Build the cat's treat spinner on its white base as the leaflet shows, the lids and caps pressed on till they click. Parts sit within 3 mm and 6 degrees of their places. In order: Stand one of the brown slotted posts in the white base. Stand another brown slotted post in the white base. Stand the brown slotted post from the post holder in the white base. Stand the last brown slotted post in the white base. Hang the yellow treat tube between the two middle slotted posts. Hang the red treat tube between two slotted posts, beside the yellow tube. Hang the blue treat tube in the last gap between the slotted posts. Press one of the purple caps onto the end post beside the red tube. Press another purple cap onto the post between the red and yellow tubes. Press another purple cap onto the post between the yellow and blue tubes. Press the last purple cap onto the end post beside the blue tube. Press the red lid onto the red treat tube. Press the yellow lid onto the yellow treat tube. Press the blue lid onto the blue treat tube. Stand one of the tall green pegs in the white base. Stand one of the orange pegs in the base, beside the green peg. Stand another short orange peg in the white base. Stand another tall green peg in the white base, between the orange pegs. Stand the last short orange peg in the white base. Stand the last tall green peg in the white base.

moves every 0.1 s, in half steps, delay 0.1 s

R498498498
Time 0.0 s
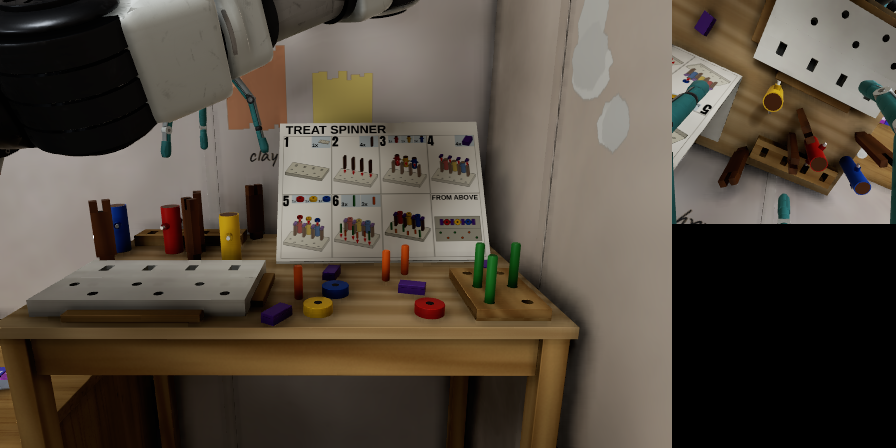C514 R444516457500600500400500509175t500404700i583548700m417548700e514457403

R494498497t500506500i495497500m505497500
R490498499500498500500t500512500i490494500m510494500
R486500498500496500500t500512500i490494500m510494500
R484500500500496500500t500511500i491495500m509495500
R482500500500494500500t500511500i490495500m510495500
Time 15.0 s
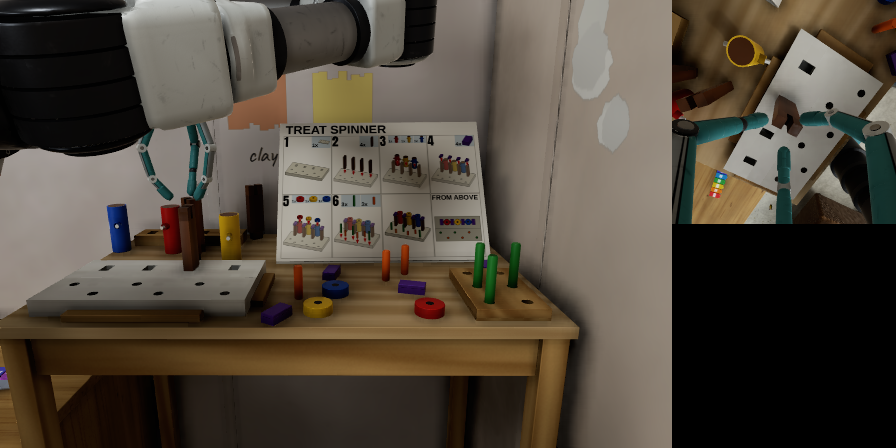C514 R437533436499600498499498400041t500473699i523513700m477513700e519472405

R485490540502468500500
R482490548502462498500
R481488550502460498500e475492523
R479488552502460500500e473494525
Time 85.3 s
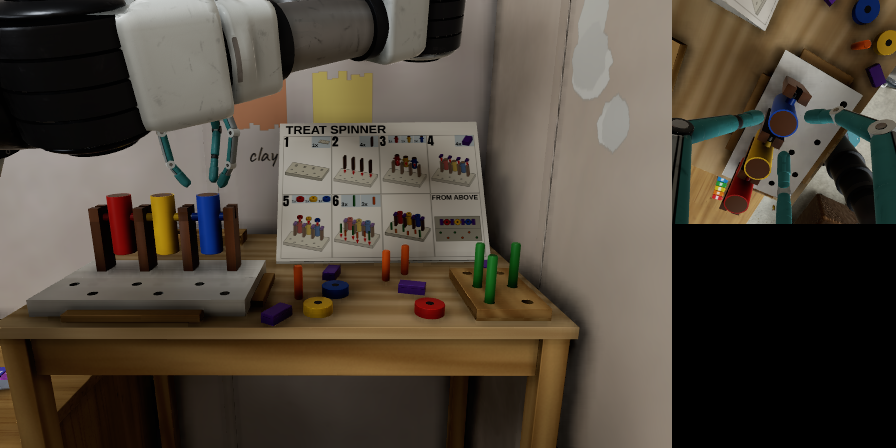C514 R447527434498600499496499400052t500467699i528516700m472516700e526471396

Rt500478501i489493501m512494501
Rt500486500i488493500m512493500
Rt500493499i490494499m510494499
hold
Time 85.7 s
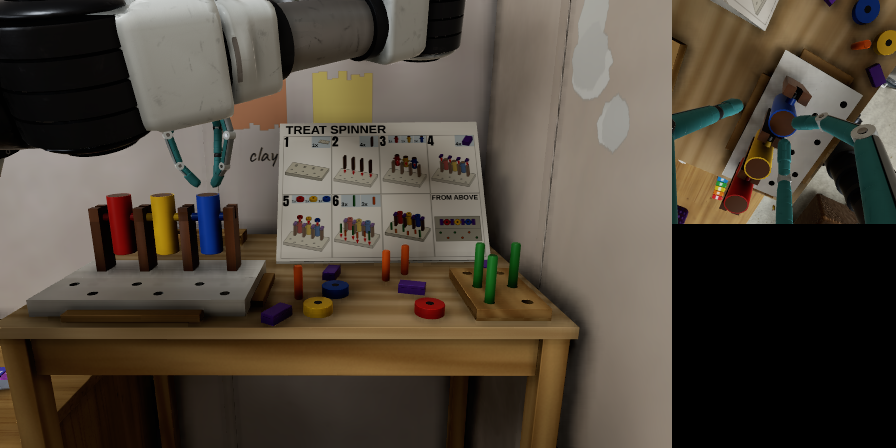C514 R447527434498600499496499400043t500440700i510506700m490506700e526471396

hold
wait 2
R504482499500502500500
R514470498500504500500
R539476497500508500500
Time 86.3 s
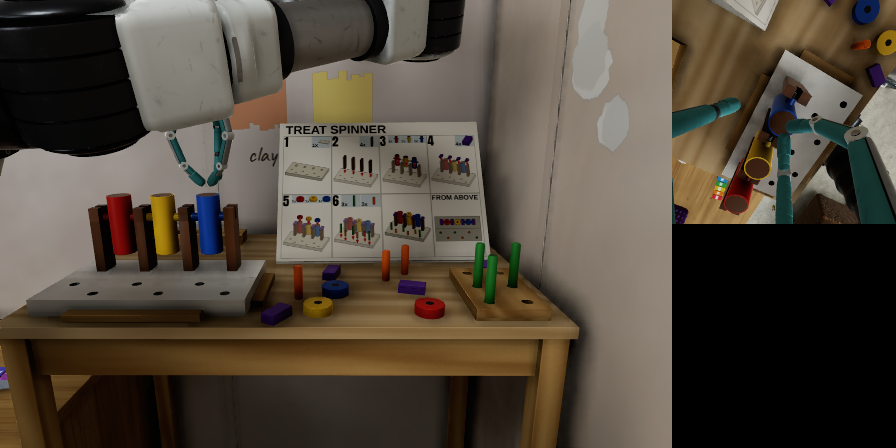C514 R447527434498600499496499400040t500440699i508504700m492505700e526471396

R563498496500510498500
R587526495500512498500
R600546495500512498500
R601562495500514498500e552542412
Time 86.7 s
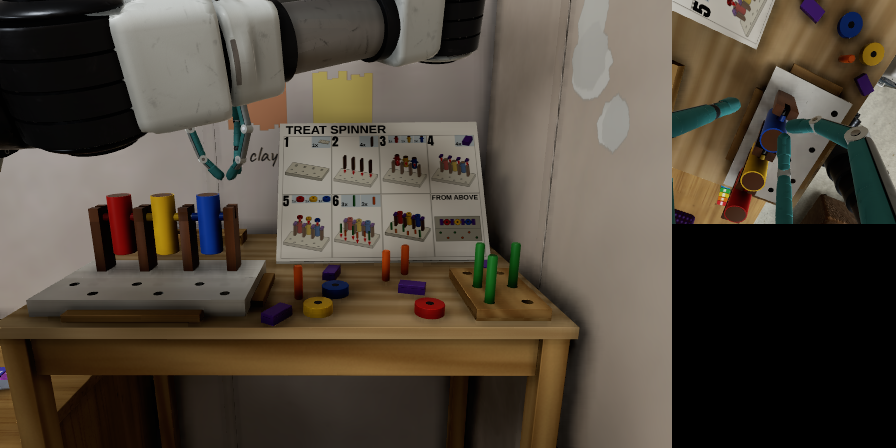C514 R460527434499600499489499401040t500440699i508504700m492505700e533476385

R600570495500514498500
R597576497500514498500
R595580496500514498500
R589582498500514498500
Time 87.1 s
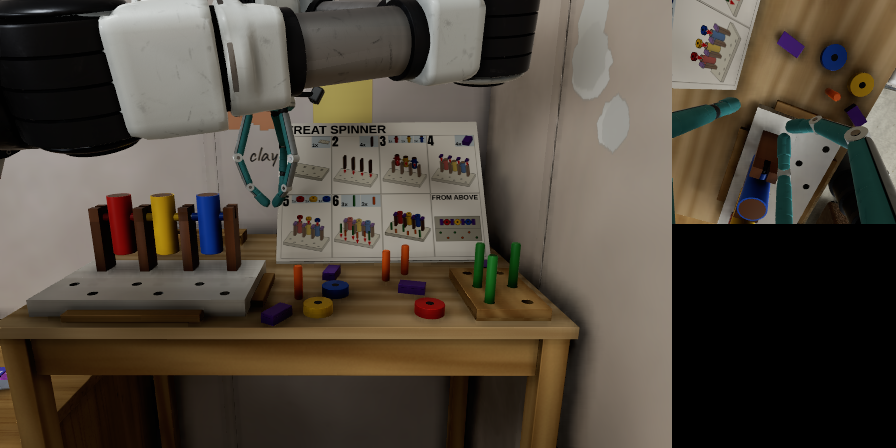C514 R478540434499600499481499402040t500440699i508504700m492505700e541483370

R579580496502514498500
R565572496502512498500
R551564497500510498500
R533550496500508498500
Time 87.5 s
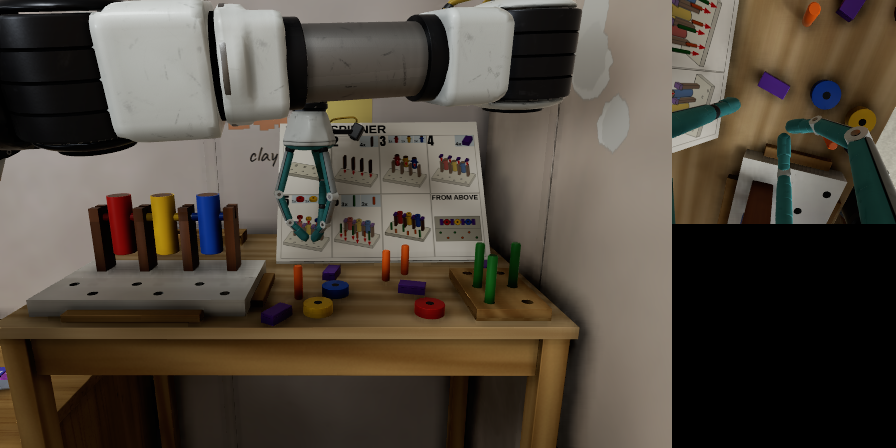C514 R492554433499600499473499404040t500440699i508504700m492505700e544489361

R518540498
R506522497
hold
R498500500
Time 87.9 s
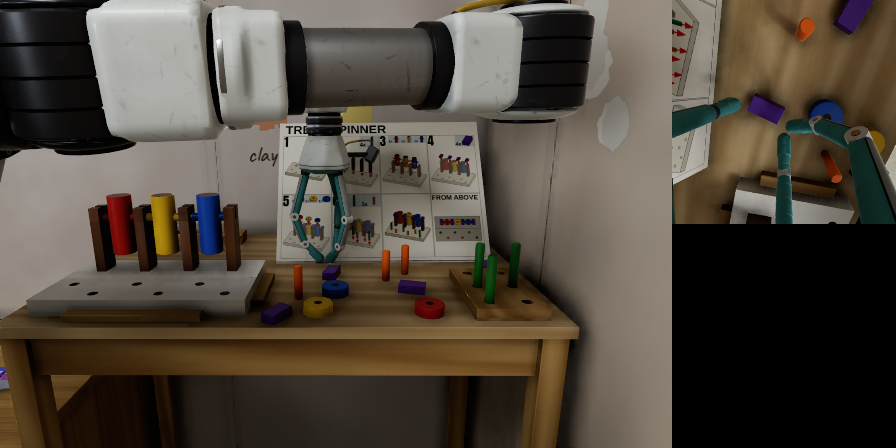C514 R496561433500600499470499405040t500440699i508504700m492505700e544490359

hold
hold
R498512498500494500500
R501526496500490500500
R503534496500490500500
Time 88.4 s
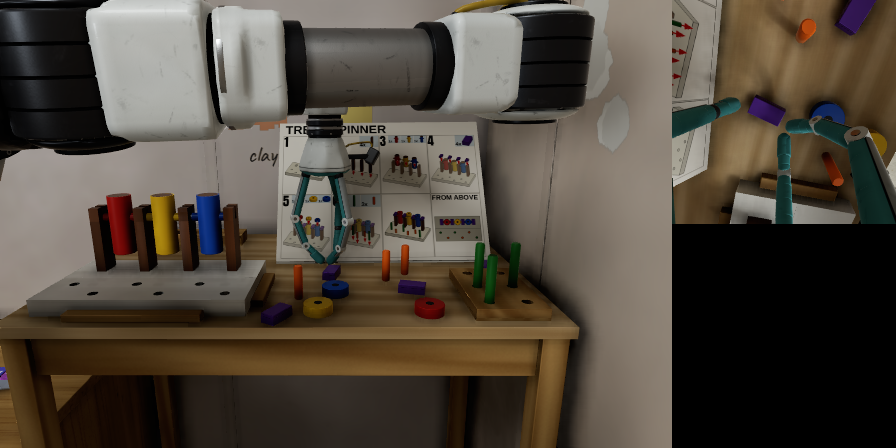C514 R496562434500600500471500404040t500440699i508504700m492505700e544490359

R500532498
R498524500
R498516502
R499508504
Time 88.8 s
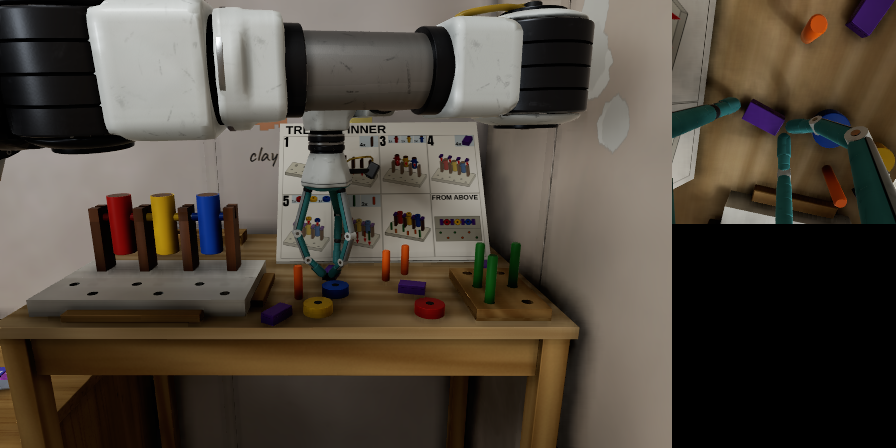C514 R497568433500600499475499403040t500440699i508504700m492505700e544492359

R499502504
hold
hold
hold
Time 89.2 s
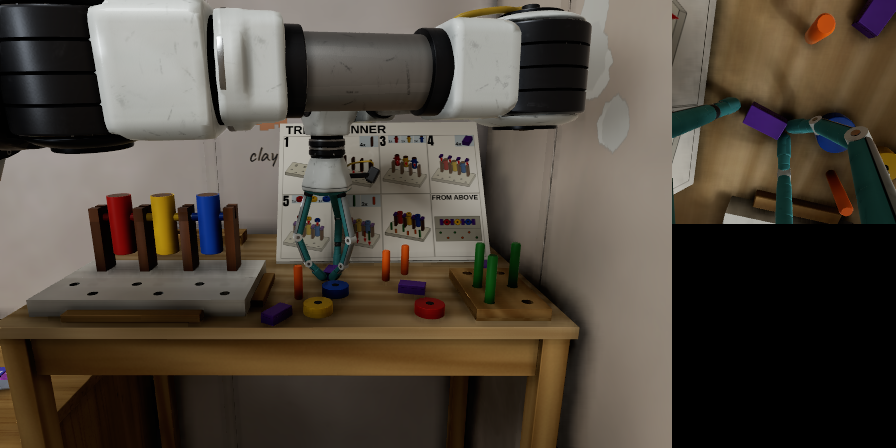C514 R497570434500600499475499403040t500440699i508504700m492505700e544492359

Rt500513500i498499500m502499500
Rt500521500
Rt500520500m502499500
Rt500518500i499499500
Rt500519499i498495499m502495499
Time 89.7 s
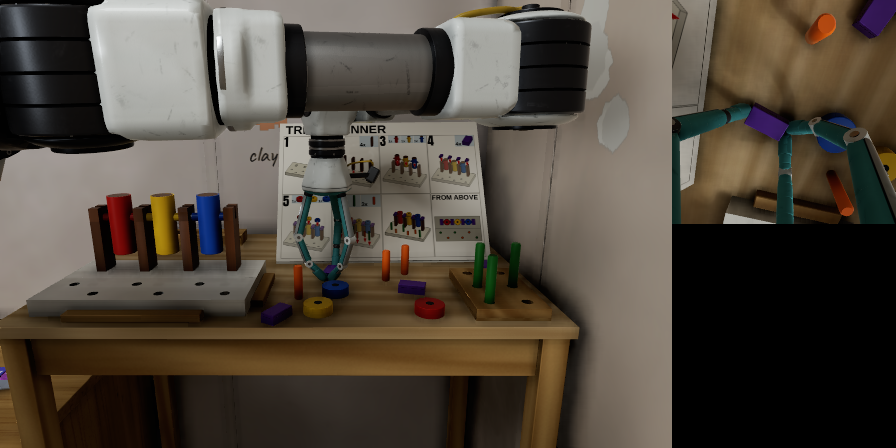C514 R497570434500600500475499403030t500455700i506506700m494507700e544492359

Rt500520498i497491498m503491498
Ri496486496m503486496
Ri496482495m504481494
Ri494479494m506479493
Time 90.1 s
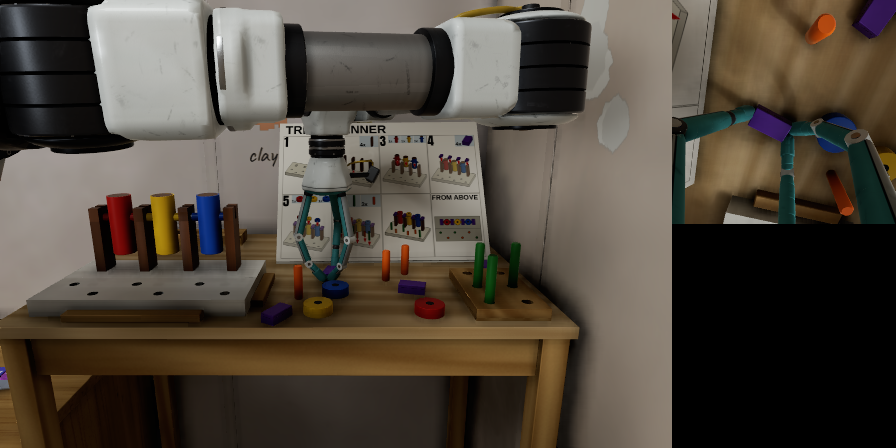C514 R497569434500600500475499403029t500458700i506508701m494508701e544492359

Ri493478493m507478492
R498498500
hold
hold
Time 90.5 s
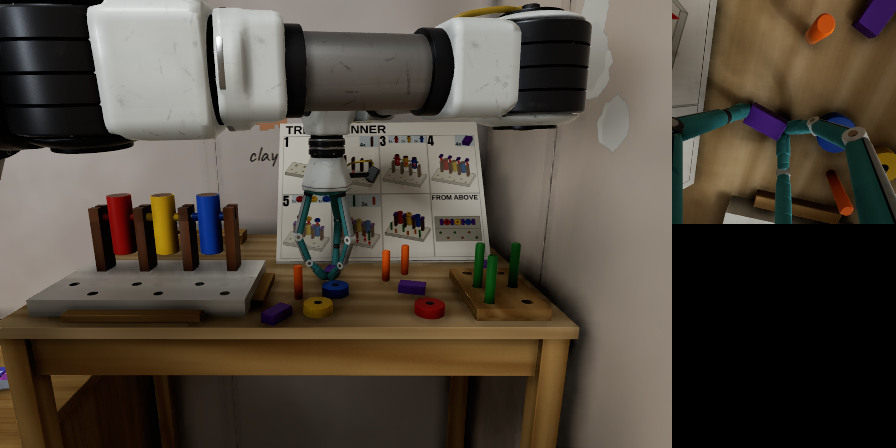C514 R497569434500600500475500403028t500452701i506502699m493502699e544492359

R498490498
R498480498
R496468497
R494460499500498498500
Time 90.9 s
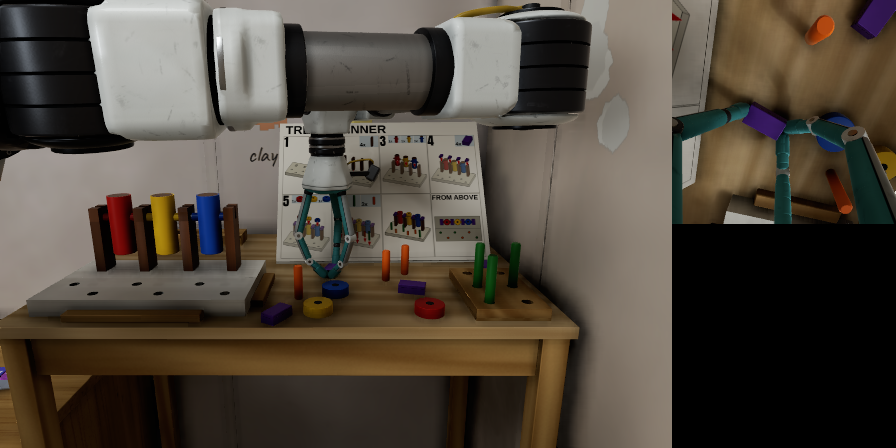C514 R497568434500600500475499403028t500452701i506502699m494502698e544491359

R492452499e500484502
R488444498499496496500
R480434499
R470430498497496496500
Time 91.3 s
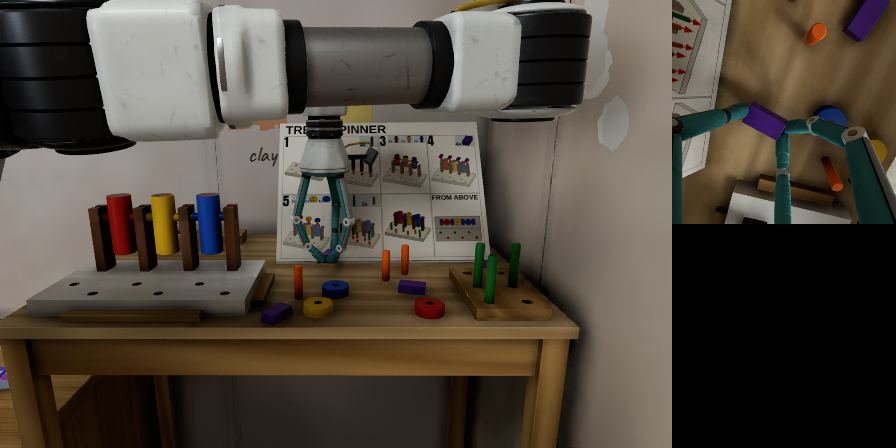C514 R496559434501600499477500403028t500452701i506502699m494502698e543488361

R458426498497496496500
R446422497495494495500
R432420495497494494500
R418422495495494493500
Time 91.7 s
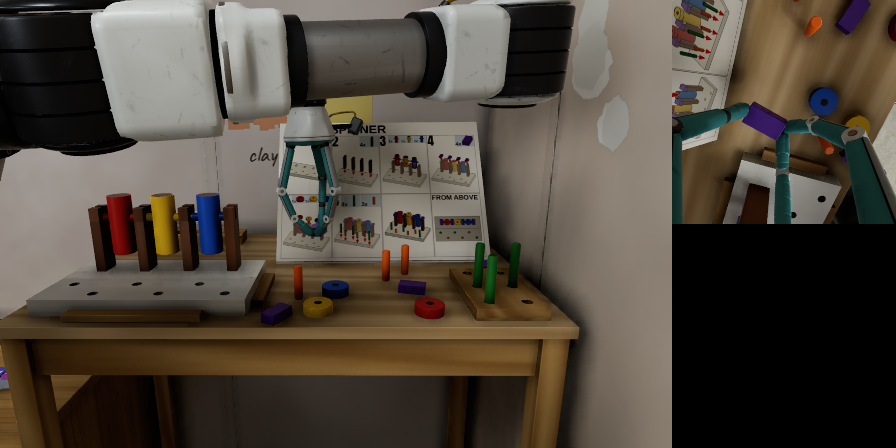C514 R490548434503600498479499402028t500452701i506502699m494502698e542485367

R404426495495494493500e468458576
R394432496495494493500e457452585
R386438495495494493500
R380444492495492493500
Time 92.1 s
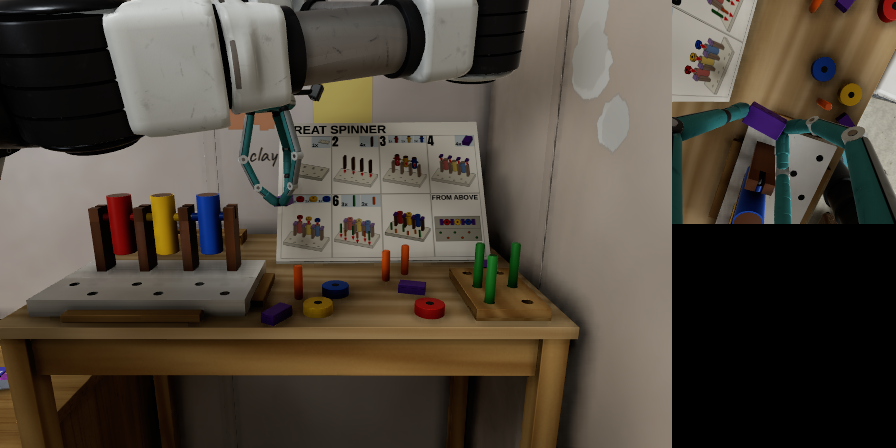C514 R472533433508600495483497402028t500452701i506502699m494502698e533475386

R376450494495492495500e430444588
R374456493495492495500e425434579
R374464493495494495500e413436577
R372470493495494495500e403442576
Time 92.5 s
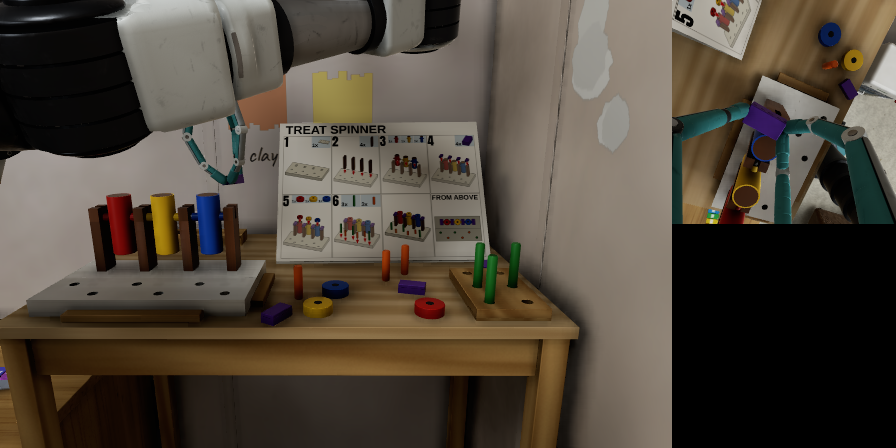C514 R453526433512599493487495401028t500452701i506502699m494502698e522467398

R370478493495494495500e396438567
R370480493495494495500e391444562
R370488493497494496500e385458560
R372496493497492496500e385474558
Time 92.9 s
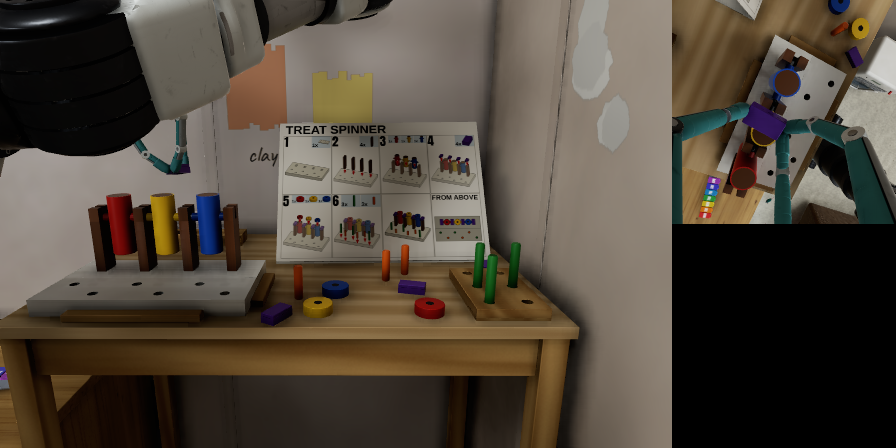C514 R428521431517598490491491401028t500452701i506502699m494502698e497453415

R376508494497492496500
R384514493495494495500
R404526493497496496500
R426534494496496497500
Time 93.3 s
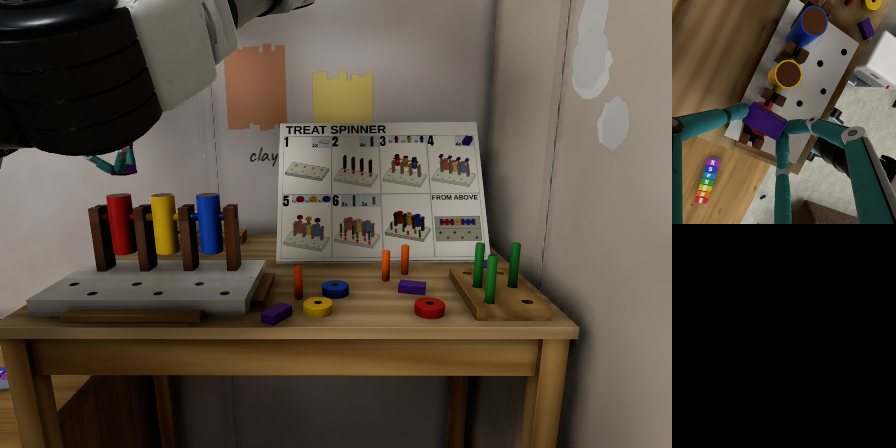C514 R406523431521597488495488401028t500452701i506502699m494502698e476451424

R454536496
R476532497
R490522497500498500500
R496510497
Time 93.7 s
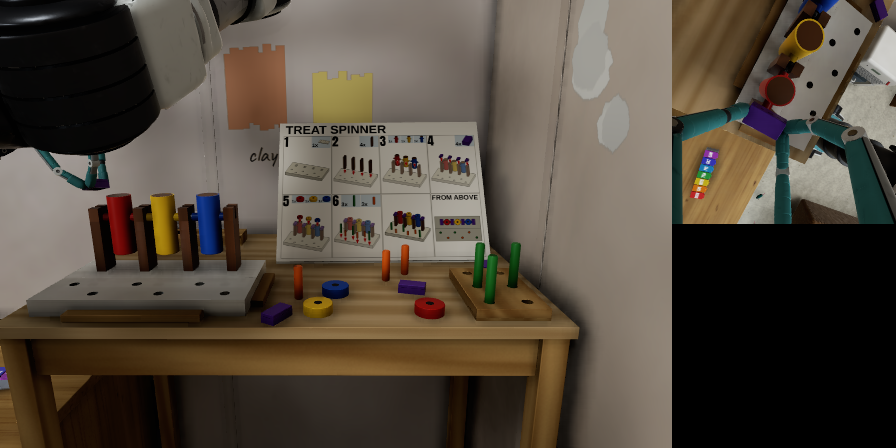C514 R399528430522597487496487401028t500452701i506502699m494502698e471454427

hold
hold
R496510499502498502500
R496520501504496503500
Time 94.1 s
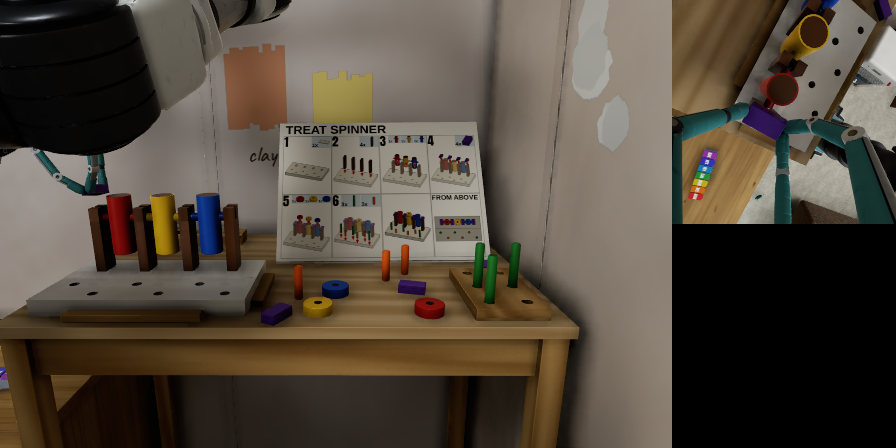C514 R399530430522597487497487401028t500452701i506502699m494502698e470455427

R496522499
R496518499
hold
R498506498
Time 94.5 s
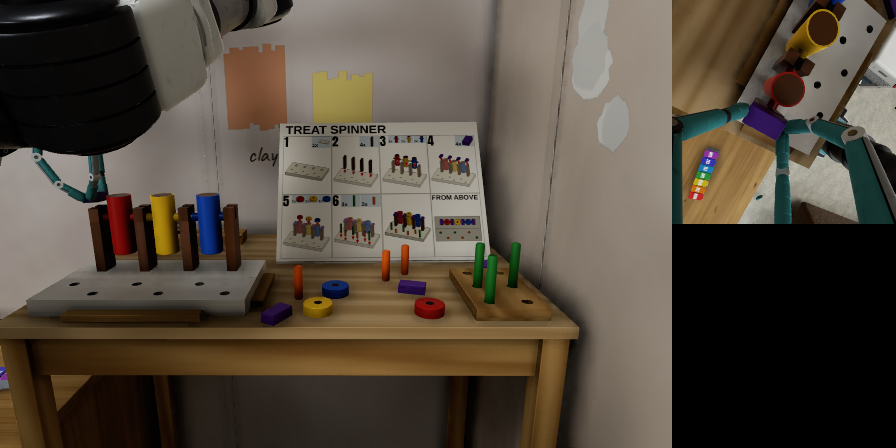C514 R398534431521597488499488401028t500452701i506502699m494502698e470456428

R503502494
R507500493
R507498491
R503498490502500502500
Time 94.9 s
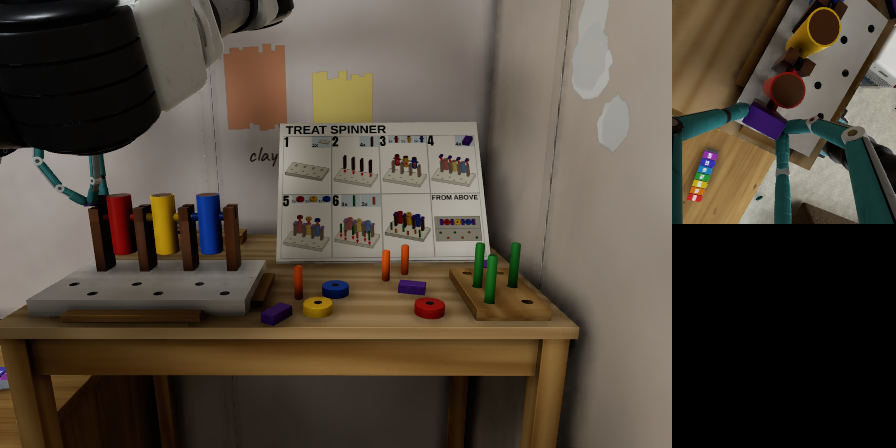C514 R399534430521597489499489401028t500452701i506502699m494502698e471456428

R503500490507500509500
R505504491514500516500
R510506489519500525500
R510506489520500531500
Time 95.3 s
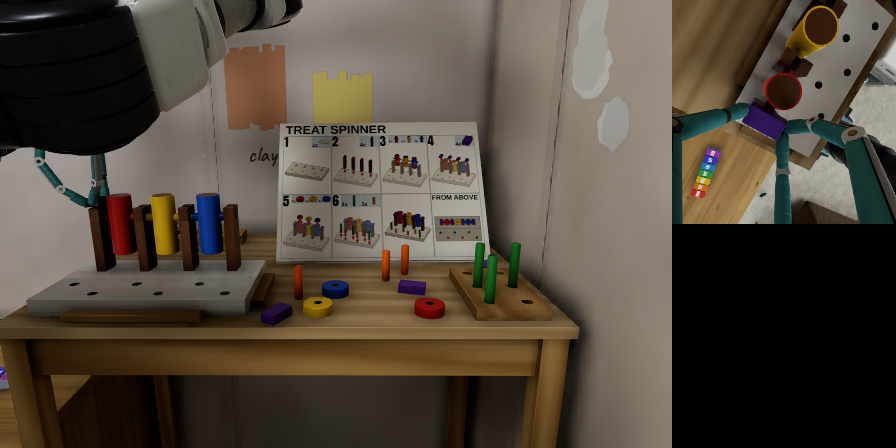C514 R400535429517598492499492400028t500452701i506502699m494502698e476456426

R505506495514500528500
R500504500508500519500
R496502501
R496500501499500504500
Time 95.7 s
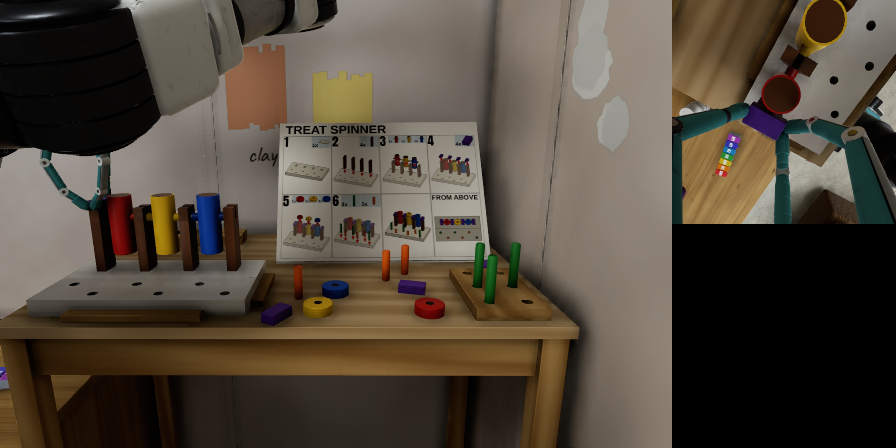C514 R400536429500600502500502400028t500452701i506502699m494502698e488459422

hold
hold
hold
R496504497
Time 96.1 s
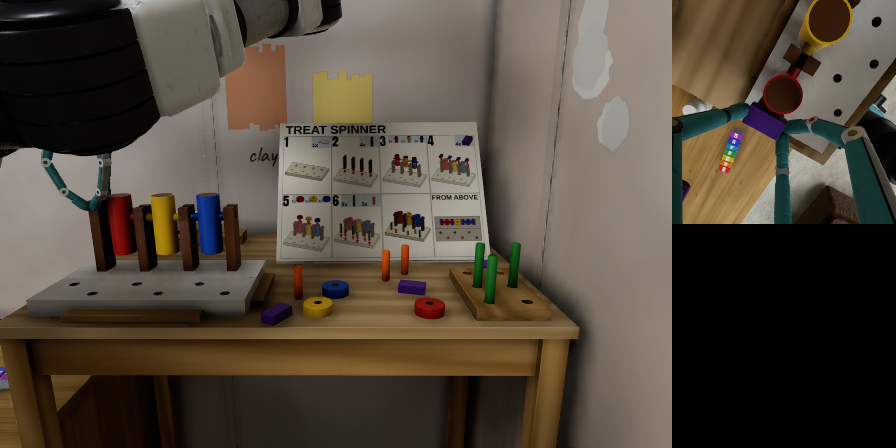C514 R400537429499600502500502400028t500452701i506502699m494502698e489459422

R496510497
R496516497e502504500
R498520500
R498518498
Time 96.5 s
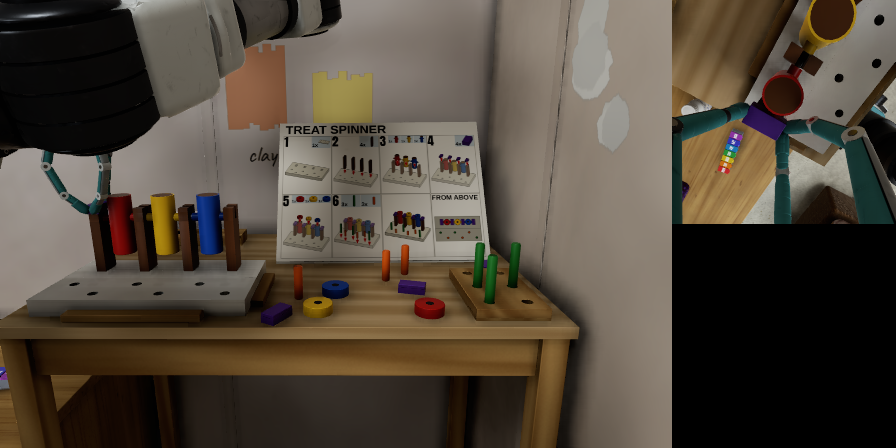C514 R400538429499600502500502400028t500451701i505501698m494501698e489459423

R498520500
hold
R498510500i501503502m500503503
R498494498i502506503m500506504
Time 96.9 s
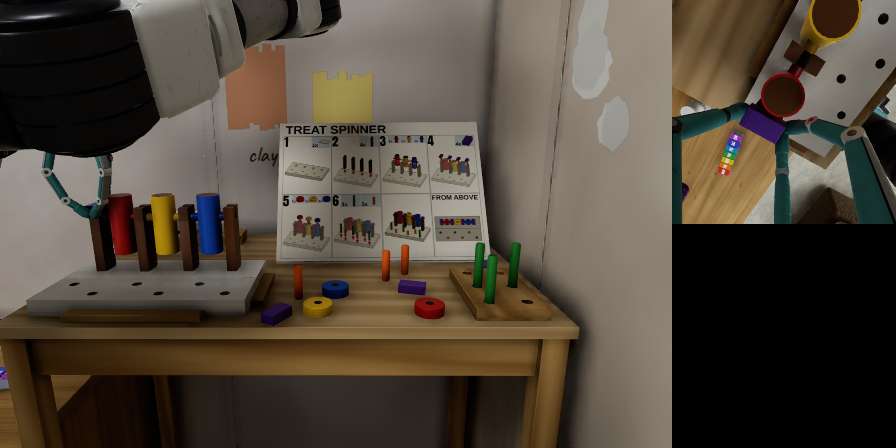C514 R400540429499600502500502400026t500453701i505502699m495502698e489460423

R498484498i503507503m502505503
R498484498i503498502m501497502
Ri503488499m501488499
Ri500481496m501480496
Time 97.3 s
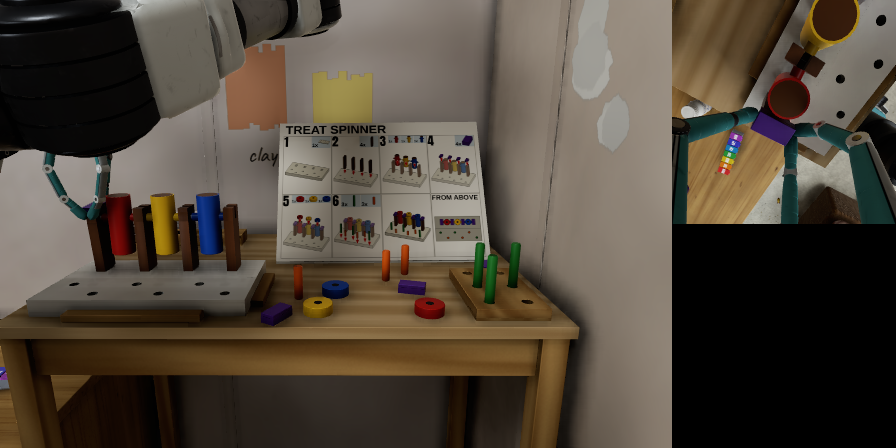C514 R400539430499600501500501400032t500462700i507513702m495513703e489460423

hold
hold
Rt500519497i500488498m499492496
Rt500520497i500490498m496491496
